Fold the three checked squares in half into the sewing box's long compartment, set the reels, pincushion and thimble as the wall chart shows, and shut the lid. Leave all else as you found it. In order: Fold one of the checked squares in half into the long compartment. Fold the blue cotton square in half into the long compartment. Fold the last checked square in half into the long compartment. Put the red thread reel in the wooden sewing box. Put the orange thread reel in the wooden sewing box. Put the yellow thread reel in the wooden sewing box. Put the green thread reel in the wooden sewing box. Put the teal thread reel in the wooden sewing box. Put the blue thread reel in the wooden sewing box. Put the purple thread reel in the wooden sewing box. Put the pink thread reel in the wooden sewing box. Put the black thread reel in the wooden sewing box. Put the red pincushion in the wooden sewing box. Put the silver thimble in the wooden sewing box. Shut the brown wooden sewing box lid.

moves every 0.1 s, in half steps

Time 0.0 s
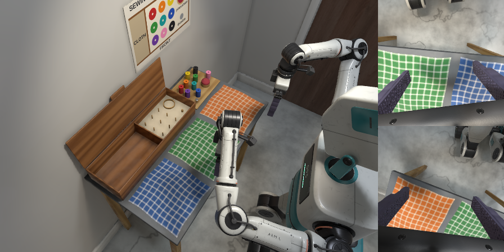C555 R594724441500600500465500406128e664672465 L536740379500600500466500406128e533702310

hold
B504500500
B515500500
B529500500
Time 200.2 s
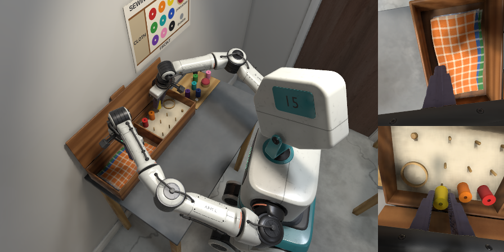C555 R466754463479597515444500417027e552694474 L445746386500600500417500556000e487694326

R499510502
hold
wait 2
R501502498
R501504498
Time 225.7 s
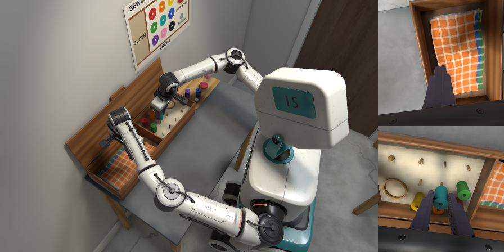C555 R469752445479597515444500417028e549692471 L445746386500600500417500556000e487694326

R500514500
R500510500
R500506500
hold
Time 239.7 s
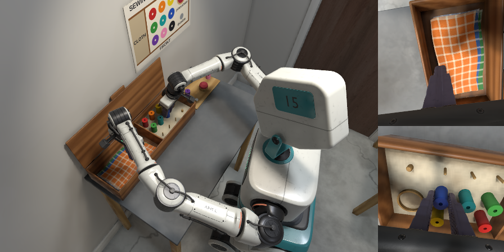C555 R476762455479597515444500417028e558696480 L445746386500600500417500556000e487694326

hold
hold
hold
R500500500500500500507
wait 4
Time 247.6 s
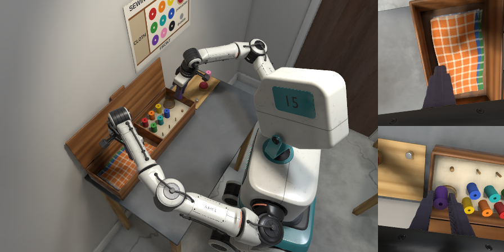C555 R491745469479597515444501417028e574692487 L445746386500600500417500556000e487694326

R463500412
R464500417
R467500424
R471500429
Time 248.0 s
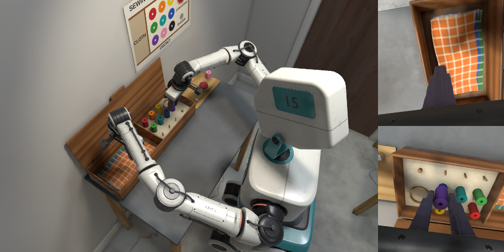C555 R484745452479597515444501417028e561689479 L445746386500600500417500556000e487694326

R471500432
R474500436
R475500441
R477500448
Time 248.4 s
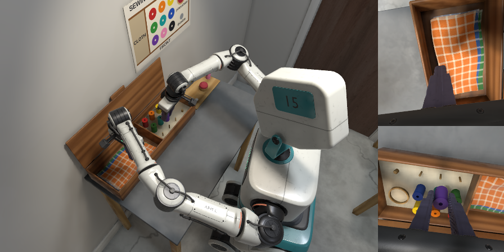C555 R477745436479597515444501417028e551687471 L445746386500600500417500556000e487694326

R481504453
R485514461e480496476
R488524472
R493528485
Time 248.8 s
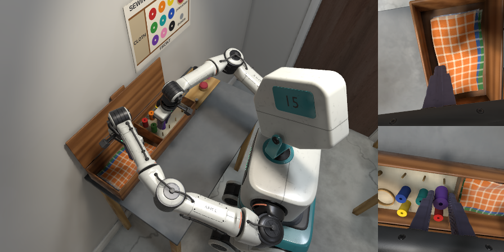C555 R473747428479597515444500417028e546687465 L445746386500600500417500556000e487694326

R498530496
R498526499
R500520500
R500514500
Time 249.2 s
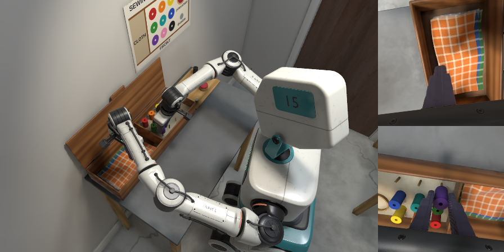C555 R473753427479597515444500417028e545690465 L445746386500600500417500556000e487694326

R500510500
R500506500
hold
hold
hold
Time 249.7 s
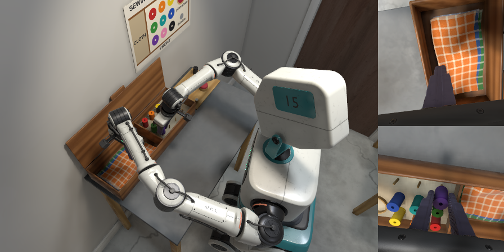C555 R473755427478597515444500417028e545690465 L445746386500600500417500556000e487694326

R501502503
R501504503
R500506500
R500508500
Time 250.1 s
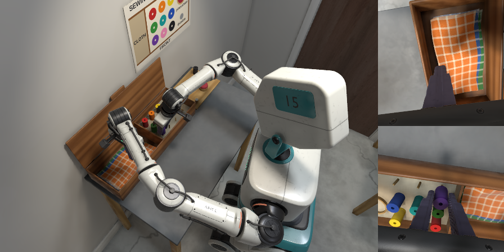C555 R473756427478597515444500417028e545691466 L445746386500600500417500556000e487694326

R500510500
R500510500
R501510498
R501510498
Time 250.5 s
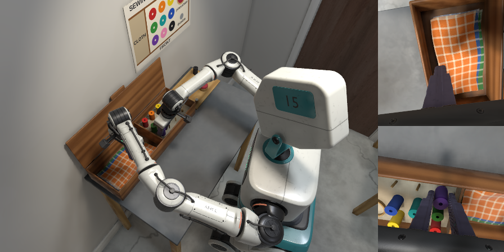C555 R473758427479597515444500417028e544692466 L445746386500600500417500556000e487694326

R500510500
R499510502
R500508500
R500508500
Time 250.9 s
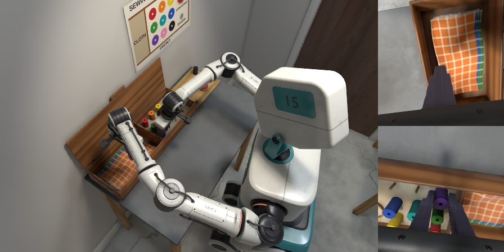C555 R473760427478597515444500417028e544693466 L445746386500600500417500556000e487694326

R500506500
R500506500
R500506500
hold
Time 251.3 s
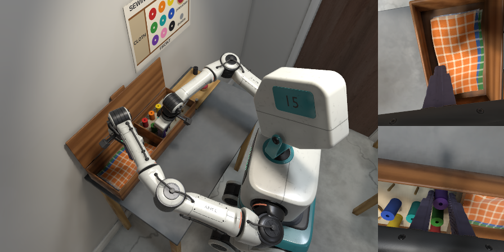C555 R473761427478597515444500417028e544693466 L445746386500600500417500556000e487694326

R500502500
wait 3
R500500500500500500507
hold
hold
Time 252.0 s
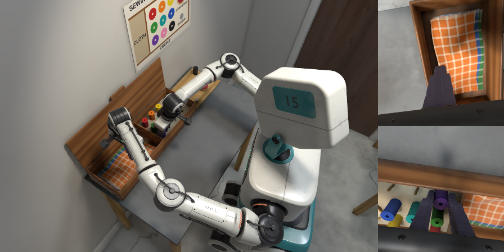C555 R473762427478597515444500417034e544694466 L445746386500600500417500556000e487694326

hold
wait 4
R500494500
R500486500
R500474500
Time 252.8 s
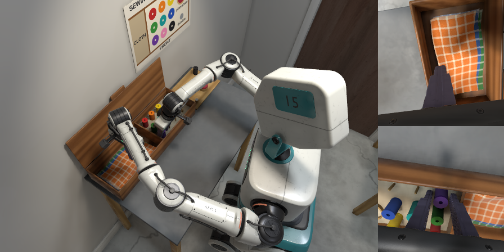C555 R473761427478597515444500417035e544693466 L445746386500600500417500556000e487694326

R500466500
R500458500
R504454505
R513458523500502500500
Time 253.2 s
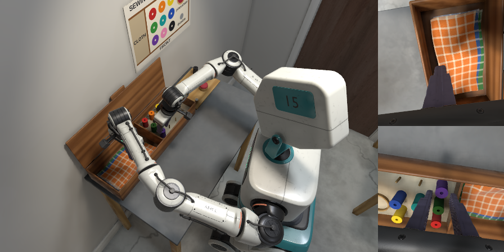C555 R473753427478597515444500417035e545689466 L445746386500600500417500556000e487694326

R524468546
R535484563500504500500
R541494574500506500500
R544500581498506499500e560504551
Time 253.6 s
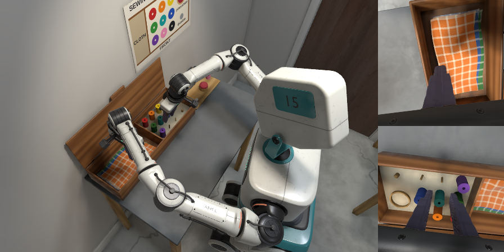C555 R480747440478596515442500419035e555689475 L445746386500600500417500556000e487694326

R546502582499506497500e563504546
R547500583501506498500
R546500585501506498500
R546500585500506500500
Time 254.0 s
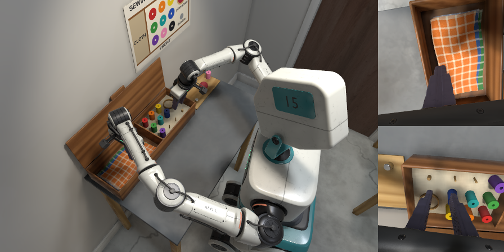C555 R491747459480597516438500421035e570691485 L445746386500600500417500556000e487694326

R547500583500508500500
R547500583501508498500
R546500585501506498500
R546500585501506498500e562514518
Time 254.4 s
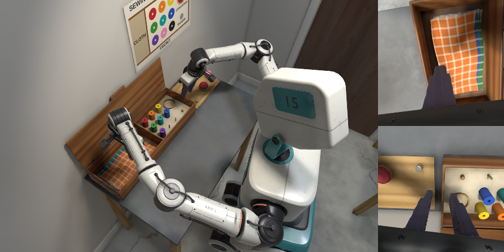C555 R501747478480597516434500425035e584696491 L445746386500600500417500556000e487694326

R547500583501506498500e560512515
R547500583500506500500
R546500585500506500500
R546500582503506499500
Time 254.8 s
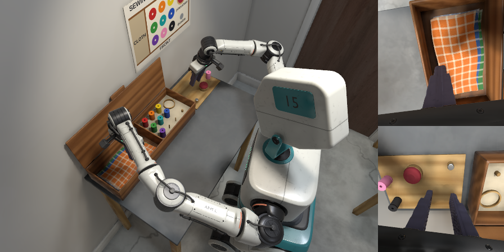C555 R511747494481597517431499427035e597699494 L445746386500600500417500556000e487694326

R543500578503508499500
R541500574
R539500570500506500500
R536500564500506500500
